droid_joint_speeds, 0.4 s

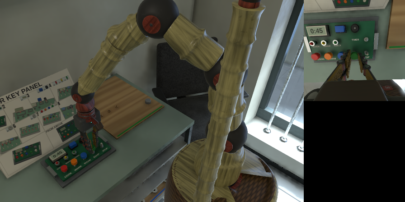R joints -25 11 37 97 0 35 24, 492 214 71, -1 0 -100, 0 -100 0, 22. Torso joints 178. Base. Camera -213 612 946, 53 -57 -63, -72 -70 2

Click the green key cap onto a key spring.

[0.00, 0.01, 0.01, 0.00, 0.00, -0.02, 0.00, 0.89, 0.000, 0.000, 0.000, 0.000]
